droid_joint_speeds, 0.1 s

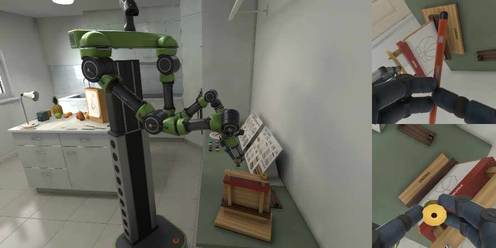R joints -24 44 57 38 -111 47, 650 119 1142, 23 27 -93, 92 -36 13, 18, tips 0 -19 145, 12 13 147, -12 17 146. L joints 25 -8 137 0 -95 -99, 468 302 1193, 58 -43 -69, 10 88 -47, 0, tips 0 7 128, 12 -7 130, -12 -7 130. Torso joints 829. Base. Camera 1092 -660 1618, -67 67 -32, 72 70 -3

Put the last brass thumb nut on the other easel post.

[0.24, 0.13, -0.25, 0.41, -0.06, 0.89, 0.98, 0.000, 0.000, 0.000, 0.000, 0.000, 0.000, 0.000, 0.000, 0.000, 0.00, 0.00, 0.00, 0.00, 0.00, 0.00, 1.00, 0.000, 0.000, 0.000, 0.000, 0.000, 0.000, 0.000, 0.000, 0.000, 0.000, 0.000, 0.000, 0.00]
